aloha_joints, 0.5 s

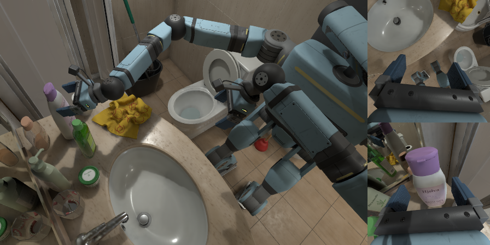R joints 85 51 -89 77 -161 57 -99, 838 -521 1121, 81 -47 -34, -50 -86 0, 94. L joints 108 4 -84 99 -92 80 -122, 476 -150 1240, 32 -27 -91, -64 -76 0, 94. Torso joints 316. Camera 869 43 1755, -43 -36 -83, -79 60 15
[1.887, 0.071, -1.471, 1.734, -1.604, 1.396, -2.132, 0.99, 1.483, 0.885, -1.558, 1.340, -2.811, 0.999, -1.721, 0.99, 0.316]

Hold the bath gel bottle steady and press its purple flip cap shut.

[1.887, 0.071, -1.471, 1.733, -1.604, 1.396, -2.132, 0.99, 1.507, 0.986, -1.541, 1.633, -2.810, 1.193, -1.691, 0.99, 0.316]
